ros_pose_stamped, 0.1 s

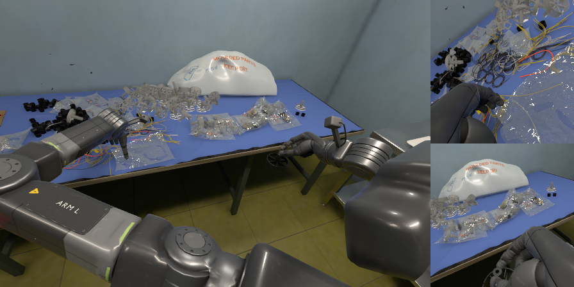R 491 141 239, -6 70 -71, 100 9 0, 3, tips 16 34 124, 16 60 125, 6 45 64, -10 43 57, -22 41 52. L 356 718 74, 0 -1 -100, -49 -87 1, 87, tips 15 3 124, 21 -96 126, 4 -101 125, -13 -101 121, -28 -101 104. Camera -17 167 633, 70 28 -65, 44 -89 9
right_pose: {position: {x: 0.4911, y: 0.1407, z: 0.2391}, orientation: {x: -0.624, y: -0.682, z: -0.259, w: 0.281}}
right_gripper: {position: 0.0032}
right_thumb: {thumb_x: 0.0157, thumb_y: 0.0344, thumb_z: 0.1238}
right_index: {index_x: 0.0157, index_y: 0.0601, index_z: 0.1250}
right_middle: {middle_x: 0.0065, middle_y: 0.0449, middle_z: 0.0636}
right_ring: {ring_x: -0.0100, ring_y: 0.0425, ring_z: 0.0566}
right_little: {little_x: -0.0215, little_y: 0.0415, little_z: 0.0519}
left_pose: {position: {x: 0.3561, y: 0.7178, z: 0.0736}, orientation: {x: 0.967, y: -0.254, z: 0.002, w: 0.004}}
left_gripper: {position: 0.0870}
left_thumb: {thumb_x: 0.0149, thumb_y: 0.0034, thumb_z: 0.1245}
left_index: {index_x: 0.0211, index_y: -0.0963, index_z: 0.1256}
left_middle: {middle_x: 0.0042, middle_y: -0.1008, middle_z: 0.1251}
left_ring: {ring_x: -0.0125, ring_y: -0.1011, ring_z: 0.1215}
left_little: {little_x: -0.0283, little_y: -0.1012, little_z: 0.1041}

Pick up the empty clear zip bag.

right_pose: {position: {x: 0.4911, y: 0.1410, z: 0.2391}, orientation: {x: -0.624, y: -0.682, z: -0.259, w: 0.281}}
right_gripper: {position: 0.0000}
right_thumb: {thumb_x: 0.0166, thumb_y: 0.0407, thumb_z: 0.1219}
right_index: {index_x: 0.0161, index_y: 0.0532, index_z: 0.1230}
right_middle: {middle_x: 0.0064, middle_y: 0.0447, middle_z: 0.0642}
right_ring: {ring_x: -0.0101, ring_y: 0.0428, ring_z: 0.0564}
right_little: {little_x: -0.0211, little_y: 0.0415, little_z: 0.0519}
left_pose: {position: {x: 0.3544, y: 0.7227, z: 0.0720}, orientation: {x: 0.982, y: -0.185, z: 0.006, w: 0.018}}
left_gripper: {position: 0.0661}
left_thumb: {thumb_x: 0.0149, thumb_y: -0.0076, thumb_z: 0.1245}
left_index: {index_x: 0.0211, index_y: -0.0853, index_z: 0.1256}
left_middle: {middle_x: 0.0041, middle_y: -0.0888, middle_z: 0.1251}
left_ring: {ring_x: -0.0125, ring_y: -0.0891, ring_z: 0.1215}
left_little: {little_x: -0.0273, little_y: -0.0912, little_z: 0.1081}
